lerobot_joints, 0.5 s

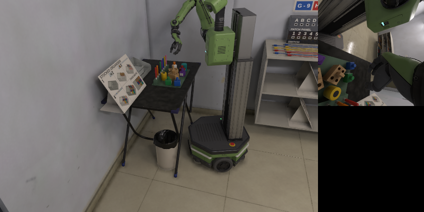R joints -10 133 136 34 33, 361 -149 950, 51 29 -81, -57 82 -7, 29, tips 14 25 124, 24 68 125, 6 69 125, -10 40 66. Torso joints 519. Base. Camera 485 1719 1628, 1 -85 -53, -100 3 -6
{"j1.pos": -9.6, "j2.pos": 132.9, "j3.pos": 136.2, "j4.pos": 33.7, "j5.pos": 33.2, "grip.pos": 30, "thumb_x.pos": 14.4, "thumb_y.pos": 24.6, "thumb_z.pos": 124.3, "index_x.pos": 23.8, "index_y.pos": 68.5, "index_z.pos": 125.0, "middle_x.pos": 6.3, "middle_y.pos": 68.8, "middle_z.pos": 125.5, "ring_x.pos": -9.8, "ring_y.pos": 40.3, "ring_z.pos": 66.3, "t1.pos": 519.1, "forward.pos": 0.0, "left.pos": 0.0, "turn_left.pos": 0.0}

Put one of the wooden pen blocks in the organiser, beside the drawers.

{"j1.pos": -9.1, "j2.pos": 132.9, "j3.pos": 136.0, "j4.pos": 34.3, "j5.pos": 33.7, "grip.pos": 30, "thumb_x.pos": 14.4, "thumb_y.pos": 24.6, "thumb_z.pos": 124.3, "index_x.pos": 23.8, "index_y.pos": 68.6, "index_z.pos": 125.1, "middle_x.pos": 6.3, "middle_y.pos": 69.1, "middle_z.pos": 125.2, "ring_x.pos": -9.8, "ring_y.pos": 40.2, "ring_z.pos": 66.4, "t1.pos": 504.9, "forward.pos": 0.0, "left.pos": 0.0, "turn_left.pos": 0.1}
